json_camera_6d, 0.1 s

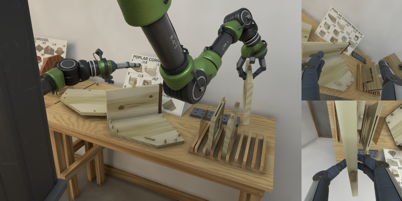R 395 -102 1012, 9 76 65, -96 -11 26, 14, tips 0 -15 145, 12 15 147, -12 15 146. L -114 -116 1050, 54 4 84, 80 -35 -49, 126, tips 0 75 145, 12 -74 147, -12 -74 147. Base. Camera 654, 2 -91 -42
{"right": {"position": [0.395, -0.102, 1.012], "rotation": [-0.270, 0.645, -0.715, -0.958, -0.108, 0.264], "gripper": 0.014, "thumb": [0.000, -0.015, 0.145], "index": [0.012, 0.015, 0.147], "middle": [-0.012, 0.015, 0.146]}, "left": {"position": [-0.114, -0.116, 1.050], "rotation": [-0.274, -0.937, 0.217, 0.799, -0.348, -0.491], "gripper": 0.126, "thumb": [0.000, 0.075, 0.145], "index": [0.012, -0.074, 0.147], "middle": [-0.012, -0.074, 0.147]}, "base": [0.000, 0.000, 0.000]}

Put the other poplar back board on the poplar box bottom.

{"right": {"position": [0.337, -0.136, 1.030], "rotation": [-0.194, 0.637, -0.746, -0.980, -0.088, 0.180], "gripper": 0.000, "thumb": [0.000, -0.001, 0.138], "index": [0.012, 0.003, 0.142], "middle": [-0.012, 0.004, 0.142]}, "left": {"position": [-0.114, -0.116, 1.049], "rotation": [-0.274, -0.937, 0.217, 0.798, -0.348, -0.492], "gripper": 0.126, "thumb": [0.000, 0.075, 0.145], "index": [0.012, -0.074, 0.147], "middle": [-0.012, -0.074, 0.147]}, "base": [0.000, 0.000, 0.000]}
